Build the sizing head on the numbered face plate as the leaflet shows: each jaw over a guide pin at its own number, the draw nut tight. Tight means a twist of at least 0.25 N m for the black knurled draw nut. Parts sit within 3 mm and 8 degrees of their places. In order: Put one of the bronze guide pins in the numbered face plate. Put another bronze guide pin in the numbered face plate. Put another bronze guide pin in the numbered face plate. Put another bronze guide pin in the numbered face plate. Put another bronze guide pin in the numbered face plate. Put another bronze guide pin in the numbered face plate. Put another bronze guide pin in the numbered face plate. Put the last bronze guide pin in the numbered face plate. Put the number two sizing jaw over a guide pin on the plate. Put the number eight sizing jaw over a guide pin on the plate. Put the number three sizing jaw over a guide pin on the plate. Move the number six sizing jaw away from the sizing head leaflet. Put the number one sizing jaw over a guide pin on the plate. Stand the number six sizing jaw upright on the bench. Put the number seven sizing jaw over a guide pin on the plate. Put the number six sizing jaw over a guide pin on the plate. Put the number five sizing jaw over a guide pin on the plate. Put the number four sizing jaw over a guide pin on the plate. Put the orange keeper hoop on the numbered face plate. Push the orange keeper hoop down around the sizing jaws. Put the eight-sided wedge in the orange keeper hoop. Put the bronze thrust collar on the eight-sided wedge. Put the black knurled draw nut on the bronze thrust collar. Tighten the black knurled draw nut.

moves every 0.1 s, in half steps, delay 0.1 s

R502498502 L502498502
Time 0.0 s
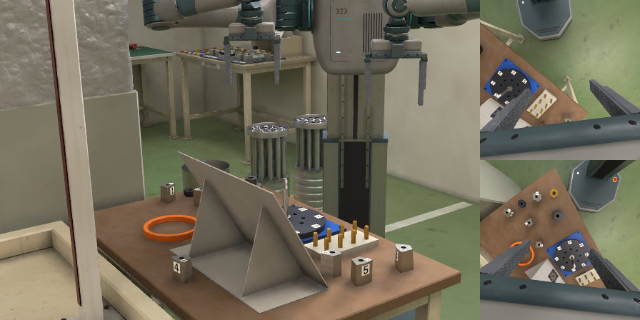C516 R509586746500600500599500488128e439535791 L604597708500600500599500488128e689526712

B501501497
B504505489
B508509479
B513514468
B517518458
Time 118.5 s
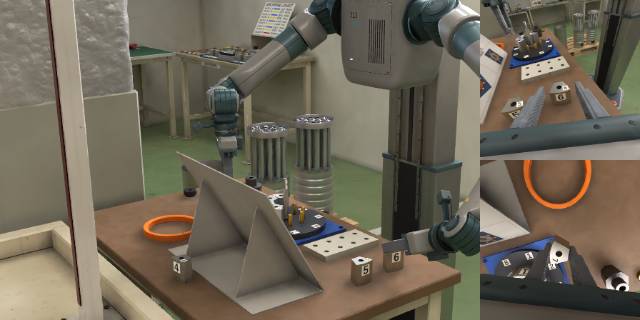C516 R491656709500600500487500599038e485599792 L591662624474544586595499530065e654576611

R596440421500496500500e491434398 L507482516486546499500
R600450419498496500500e508450393 L509488514478544497500
R606464418498496500500e516454391 L509494512472540497500
R608478422500496500500e528468394 L507496510466538500500
R605494440500496500500e535488412 L506500508464536502500
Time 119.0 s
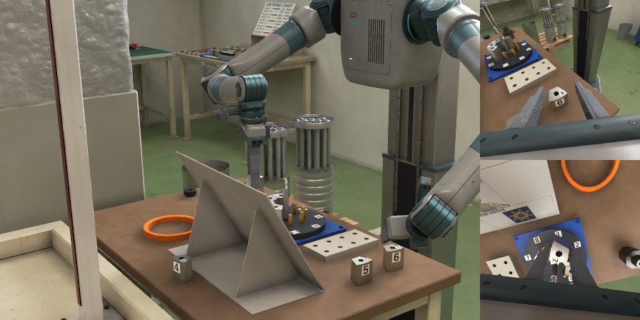C516 R511646692500600500484500599038e486589771 L592660626501555583600499500065e649571609

R598508461e541508434 L504500506462534504500
R585522487e536524462 L502500504460532506500
R570526504498498498500e527528483 L500500502460530508500
R547520510 L500500502460530510500
L500500500461528512500
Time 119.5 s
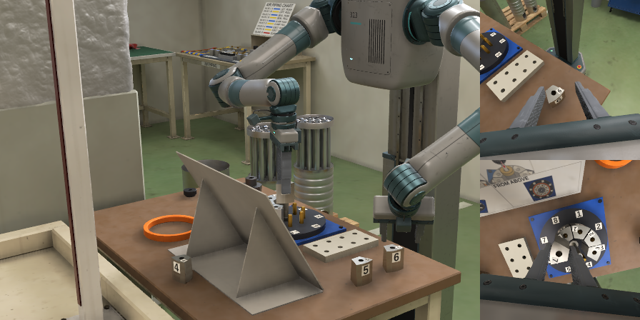C516 R530650687500600500483500598038e493592763 L592661627517578561597499475065e652564607

R508500506500498500500 L498500500461528514500
L496502500463528516495
L496502500463528516500
L496500500463530518500
L494500500465530520500
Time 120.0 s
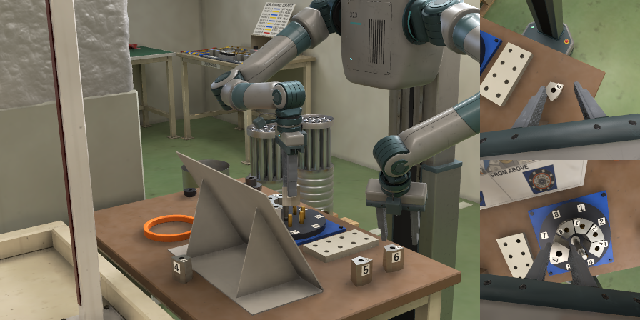C516 R531651687500600500482500598038e493593762 L592662626518591537591499458060e656560607

L494498500465530520500
L494500502469532522500
L490500505469534522500
L492500506473536521500
L490500509477538521500
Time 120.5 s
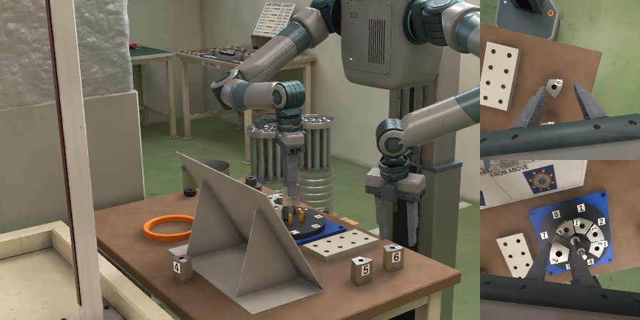C516 R531651687500600500482500598038e493593762 L590662626508599509577500436060e661559608

L493500510483542517500
L491502513489546513500
L493502514494546506500
L495504514498546504500
L495504514500540502500
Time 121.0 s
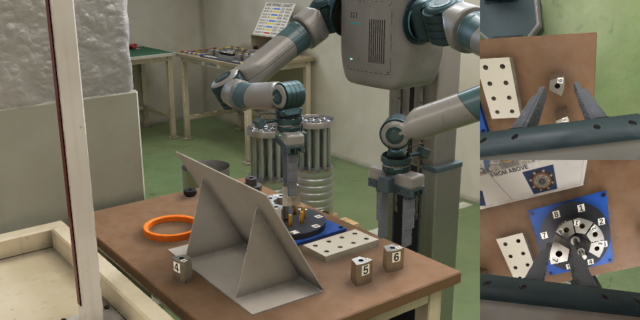C516 R531651687500600500482500598038e493593762 L588663628500600500554500416060e662559608

L497502512500534500500e488498497
L499500510500522500500
hold
hold
hold
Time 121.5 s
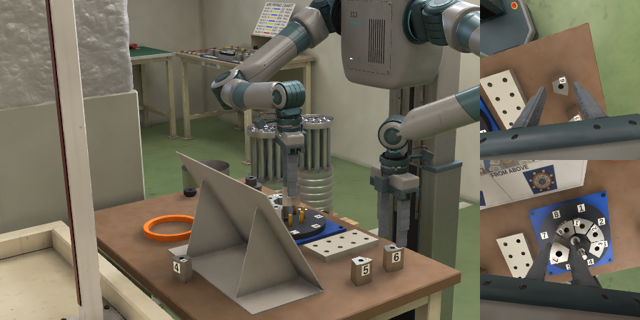C516 R531651687500600500482500598038e493592763 L588664629500600500540500408060e661559608

hold
R500504500 L502518502
R500516500 L502536502
R500534500 L502552504
R500546502 L502552504
R500554502 L502536504
